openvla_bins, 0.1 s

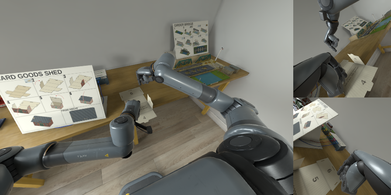R -35 -91 615, -16 59 79, -77 -58 27, 0, tips 23 44 81, 24 48 124, 6 44 75, -13 40 66. L -51 77 535, 3 36 93, -5 93 -36, 0, tips 24 -44 81, 23 -47 124, 6 -44 75, -13 -40 67. Base. Head -21 46. Camera 520, 0 -69 -72

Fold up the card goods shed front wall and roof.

117 120 139 123 136 128 0 128 128 128 128 128 128 128 128 128 128 128 128 138 138 128 125 124 124 0 128 128 128 128 128 128 128 128 128 128 128 128 128 128 128 128 128
